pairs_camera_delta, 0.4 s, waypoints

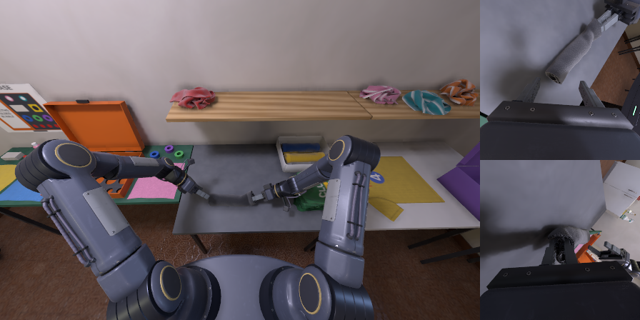R 70 196 813, -81 38 45, -48 2 -88, 15. L -178 156 772, 59 56 58, 55 26 -80, 78. Base. Head 0 48. Camera 774, 0 -67 -74

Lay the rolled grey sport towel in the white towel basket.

R: position x=+0 y=+0 z=+0 grip=-1 | L: position x=+51 y=-1 z=-4 rotation rx=+17.9 ry=+5.8 rz=+34.3 grip=+1 | head pan=+0.1 tilt=+0.0
